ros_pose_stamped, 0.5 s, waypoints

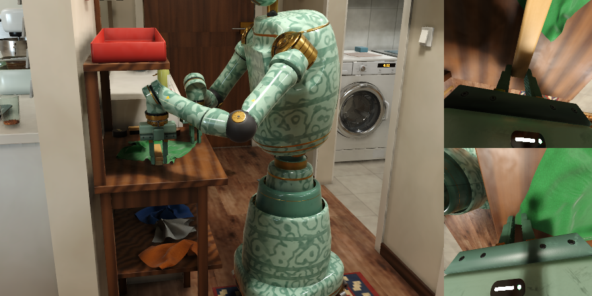R 361 -58 796, 0 1 -100, 98 18 0, 15. L 514 218 824, 0 0 -100, -100 -2 0, 27. Base. Camera 572 1622 1324, -17 -93 -31, -98 18 0
right_pose: {position: {x: 0.3607, y: -0.0584, z: 0.7959}, orientation: {x: -0.640, y: -0.769, z: -0.006, w: 0.004}}
right_gripper: {position: 0.0151}
left_pose: {position: {x: 0.5138, y: 0.2180, z: 0.8237}, orientation: {x: 0.713, y: -0.701, z: 0.003, w: 0.000}}
left_gripper: {position: 0.0270}
base: {forward: 0.0000, left: 0.0000, turn_left: 0.000}

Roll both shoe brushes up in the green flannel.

right_pose: {position: {x: 0.3626, y: -0.0585, z: 0.7957}, orientation: {x: -0.640, y: -0.768, z: -0.006, w: 0.003}}
right_gripper: {position: 0.0081}
left_pose: {position: {x: 0.5202, y: 0.2523, z: 0.8216}, orientation: {x: 0.713, y: -0.702, z: 0.002, w: -0.001}}
left_gripper: {position: 0.0176}
base: {forward: 0.0001, left: -0.0001, turn_left: 0.000}
